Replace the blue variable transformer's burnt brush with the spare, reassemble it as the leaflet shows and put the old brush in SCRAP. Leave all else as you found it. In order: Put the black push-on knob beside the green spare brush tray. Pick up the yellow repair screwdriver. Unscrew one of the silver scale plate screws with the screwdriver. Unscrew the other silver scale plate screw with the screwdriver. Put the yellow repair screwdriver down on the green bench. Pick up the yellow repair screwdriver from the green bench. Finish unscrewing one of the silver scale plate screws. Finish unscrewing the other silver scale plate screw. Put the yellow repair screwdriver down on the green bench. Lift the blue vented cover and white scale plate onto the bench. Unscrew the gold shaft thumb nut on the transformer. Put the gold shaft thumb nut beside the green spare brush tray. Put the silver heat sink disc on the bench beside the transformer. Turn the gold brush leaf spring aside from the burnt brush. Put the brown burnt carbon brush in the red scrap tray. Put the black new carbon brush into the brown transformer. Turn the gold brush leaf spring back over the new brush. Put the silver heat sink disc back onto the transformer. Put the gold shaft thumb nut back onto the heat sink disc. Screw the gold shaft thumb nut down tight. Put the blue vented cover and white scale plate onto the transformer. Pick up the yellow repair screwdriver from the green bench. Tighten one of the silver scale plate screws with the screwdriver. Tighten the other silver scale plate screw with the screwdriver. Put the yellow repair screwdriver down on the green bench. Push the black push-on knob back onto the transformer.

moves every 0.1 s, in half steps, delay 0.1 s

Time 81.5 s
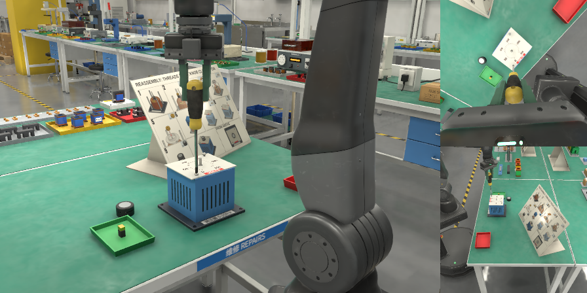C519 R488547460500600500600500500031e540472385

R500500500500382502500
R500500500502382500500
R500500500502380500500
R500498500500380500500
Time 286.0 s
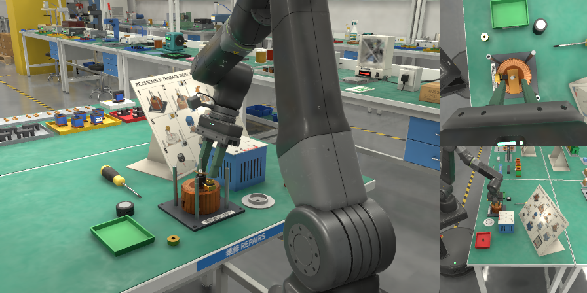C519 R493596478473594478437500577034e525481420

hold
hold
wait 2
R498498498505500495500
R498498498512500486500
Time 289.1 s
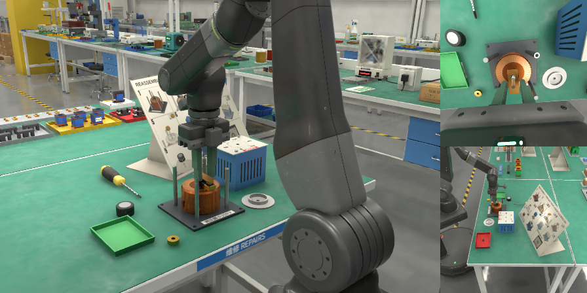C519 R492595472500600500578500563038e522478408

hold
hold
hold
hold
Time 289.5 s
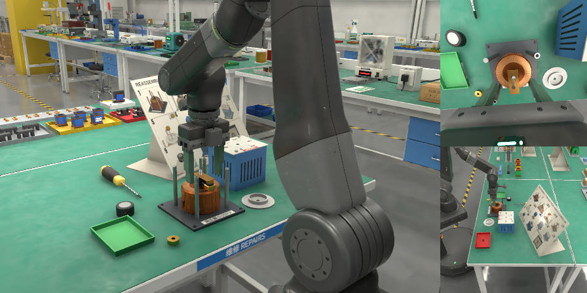C519 R492595472500600500578500563070e522478408

hold
R500498500
R500490500
R502480498
R502462498
R502448498
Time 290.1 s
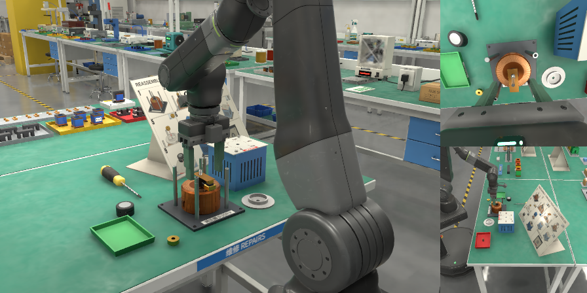C519 R492592472500600500578500563070e523477407

R515446504
R534454513
R561468526
R584484533
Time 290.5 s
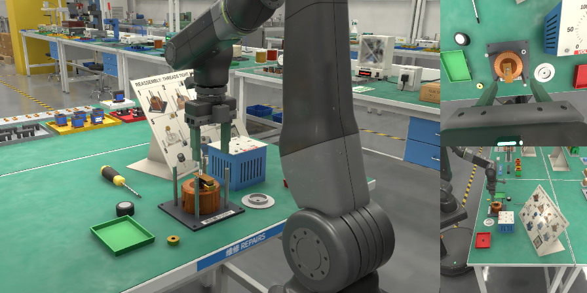C519 R497582475500600500577500563070e528475402

R597498538
R597510540
R580536533
R559564523
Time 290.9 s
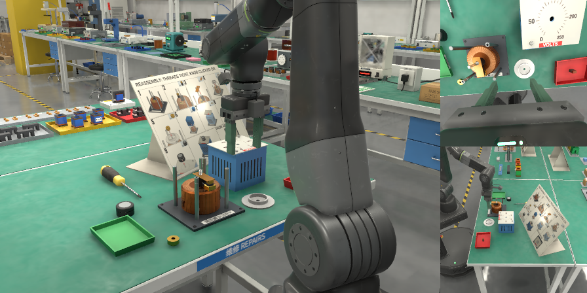C519 R517583483499600500578501563070e533475405

R536590514
R521600507
R510582502
R502552500
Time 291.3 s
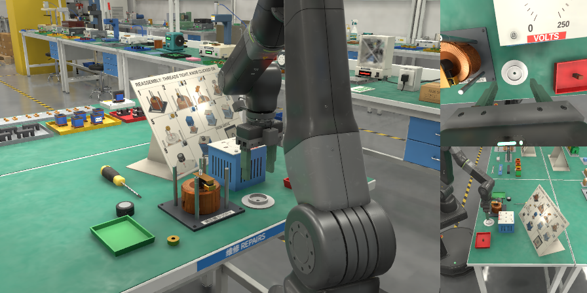C519 R524602486500600499577501563070e531479418

R500526498
R500512498
R500504498
hold
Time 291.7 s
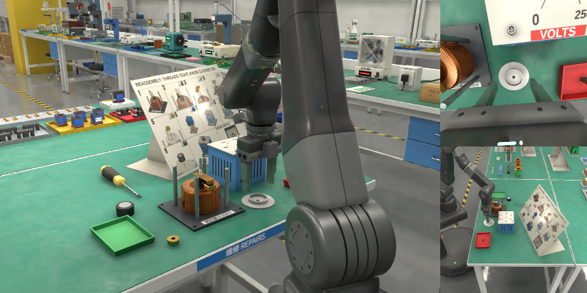C519 R524607486500600500577500563070e529481423

hold
R500510498
R500522498502498500500
R500530498
R500532498500500500500
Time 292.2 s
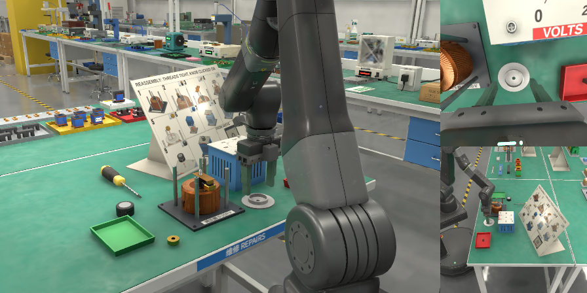C519 R525610486500600500577500564070e528482424

R500526500
R500516500
R498508498
hold
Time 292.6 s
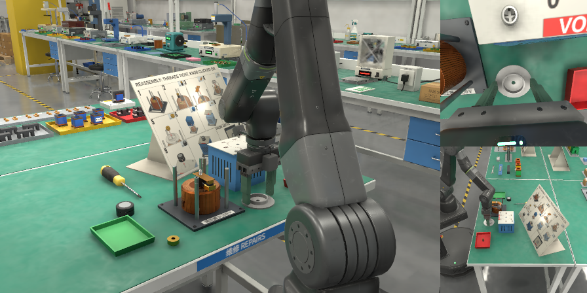C519 R525616487500600500577500564070e527484429

R500500498
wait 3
R500498498500500500460
R500498498500500500460
R500498498500500500460
hold
hold
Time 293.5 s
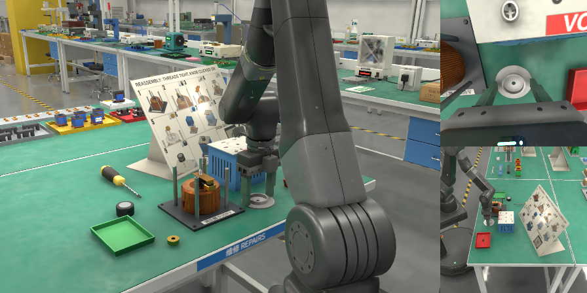C519 R525616486500600500577500564070e527485429

R498500500500500500460
R498500498500500500490
R500500498502500500490
R500500498502500500490
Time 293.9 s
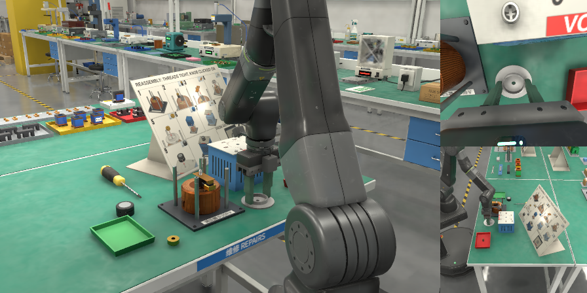C519 R524616487500600500577500564049e527485429

R500500498500500500500
R500494498
R500486498
R500470498
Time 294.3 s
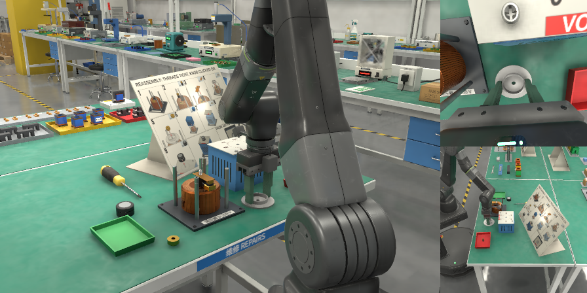C519 R525615486500600500577500564049e527484429

R500452500
R498432498
R494418497
R489408494
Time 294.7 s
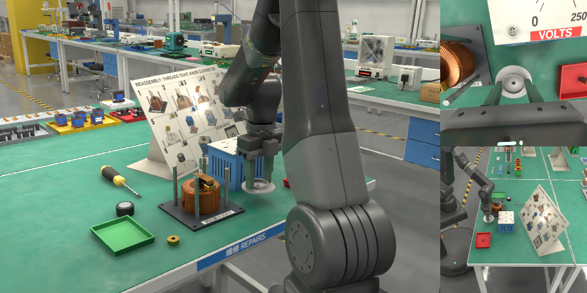C519 R524604486500600500577500564049e529481422

R483400493
R469406489
R450422484
R427446476
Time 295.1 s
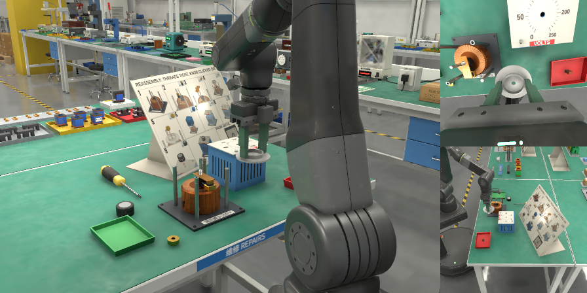C519 R519584485500600501577500564049e533476408

R405468471
R396484467
R392492467
R415500473
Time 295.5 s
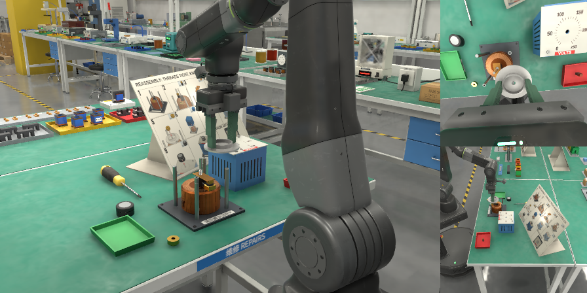C519 R499577478501600500577499564049e530475402

R454512485
R485514494
R496510497
R498504498
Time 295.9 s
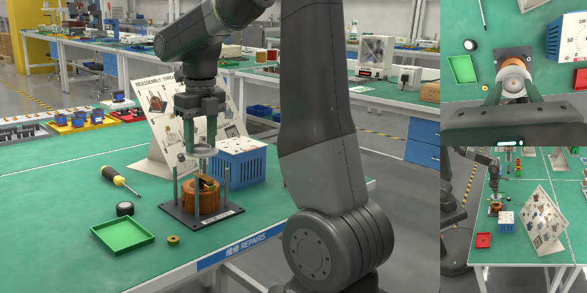C519 R490579475500600500577500564049e526476403

hold
hold
hold
R500502498
R502506498
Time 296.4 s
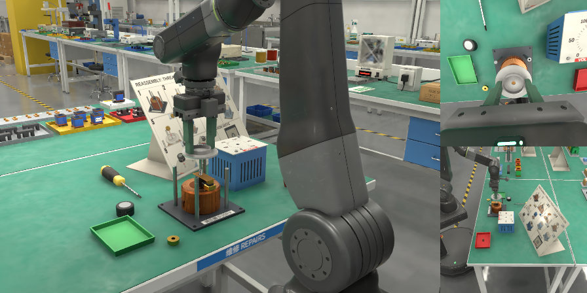C519 R490580475500600500577500564049e526476403

R502512500
R500516500
R500520498
R500522498
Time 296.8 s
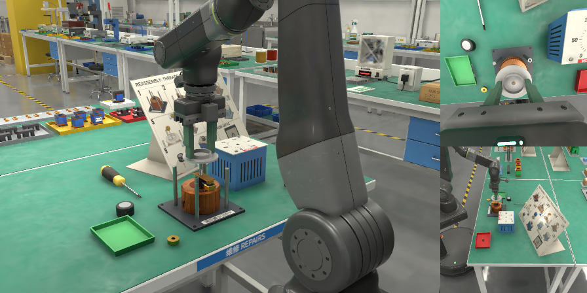C519 R490583476500600500577500564049e525476404

R500528498
R500534498
R500532498
R500524498
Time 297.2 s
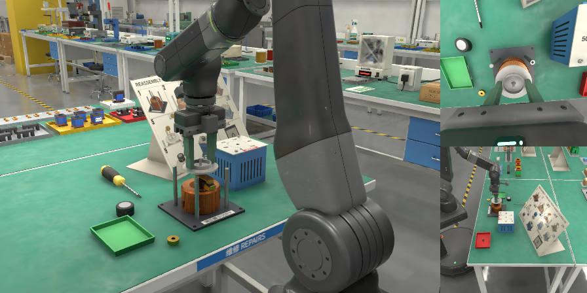C519 R490590476500600500577500564049e523477407

R500516498
R500508498
hold
R500500498
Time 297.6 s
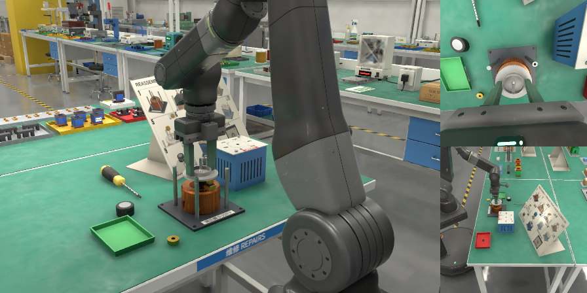C519 R490593476500600500577500564049e521478409

hold
hold
R500500498500500500514
hold
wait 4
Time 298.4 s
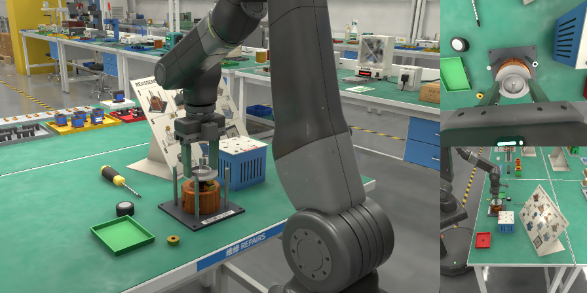C519 R490593475500600500577500564063e521478409

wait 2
R500494500
R500486500
R500472498
R501454494
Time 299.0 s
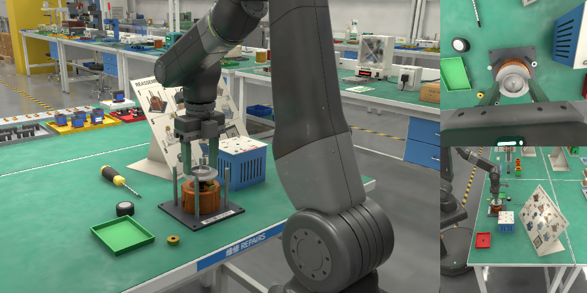C519 R490591476500600500577500564063e522478409

R497448481
R488456462
R478472436
R471486412
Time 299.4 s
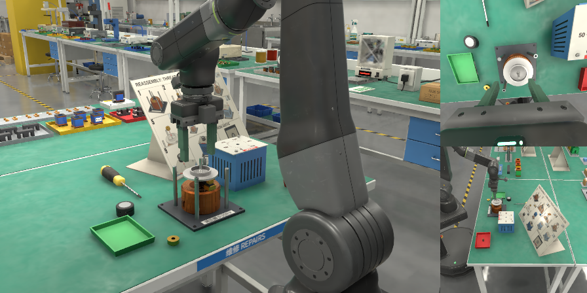C519 R488582470500600500577500564063e526476402

R467498398
R467510398
R470532410
R477558430
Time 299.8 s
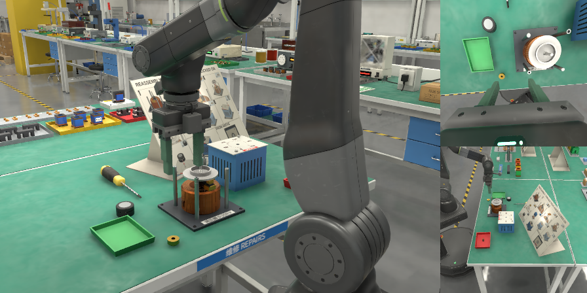C519 R481582449500600501577499564063e531473391

R482580447
R486594461
R492586474
R498562488
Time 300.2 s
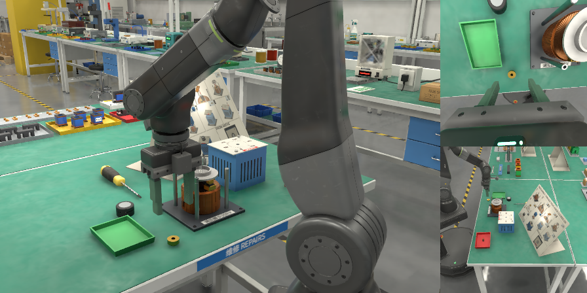C519 R478600439500600500577499564063e525474392

R501536496
R500518498
hold
hold
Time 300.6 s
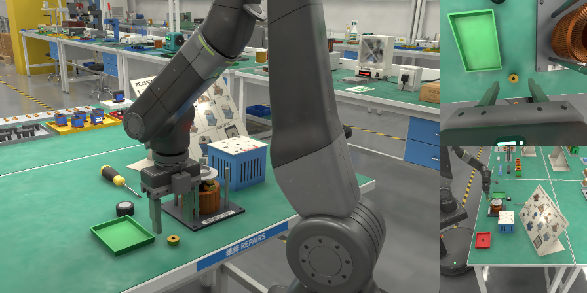C519 R477607438500600500577500564063e518476396

hold
R500510500500500500483
R500520500
R500530500
R500532500
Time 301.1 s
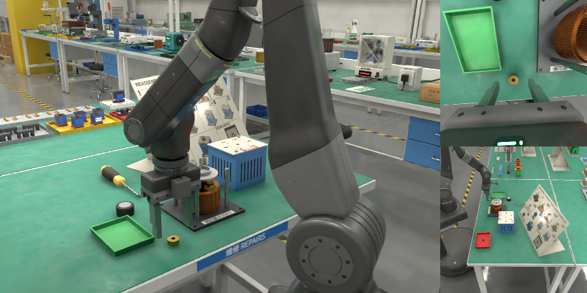C519 R477610438500600500577500564052e516477397

R502526498
R502514498
R500506498
R500502498
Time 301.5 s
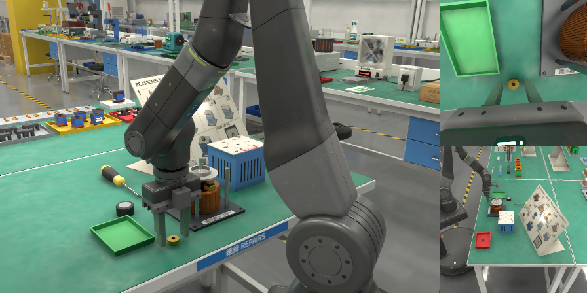C519 R477615438500600500577500564046e511479400

hold
R502500500
hold
hold
R500500498500500500460
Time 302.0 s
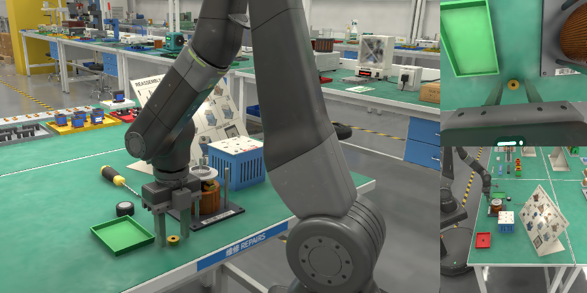C519 R477616438500600500577500564046e511479400

R500500498500500500460
R500498500500500500460
R500498500500500500462
hold
hold
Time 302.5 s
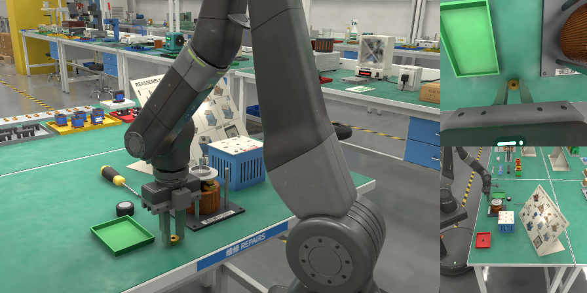C519 R477616438500600500577500564022e510479400

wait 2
R500496498
R500490498
R502478500
R502460500500498500500
R502444500500494500500
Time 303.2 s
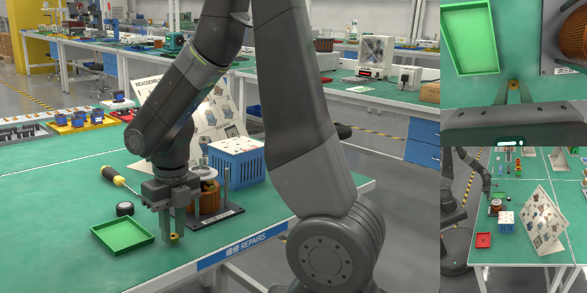C519 R477613438500600500577500564022e512478399

R502434502500478500500
R503432507500458500500
R504432513500434500500
R505432517500414500500
